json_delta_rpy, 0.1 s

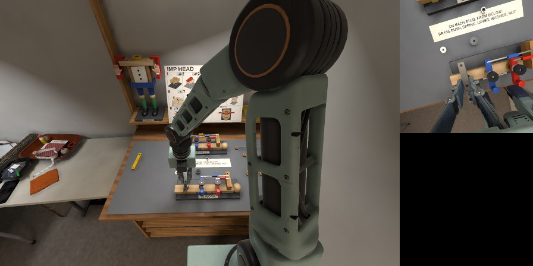R 353 188 989, 0 -1 -100, 0 -100 1, 15. Base. Camera 3 133 1587, 73 -2 -68, -2 -100 0

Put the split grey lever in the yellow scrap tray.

{"arm": {"position": {"x": 5.7, "y": -12.3, "z": 12.1}, "rotation": {"roll": 0.0, "pitch": -0.6, "yaw": -2.0}, "grip": 0.00}}
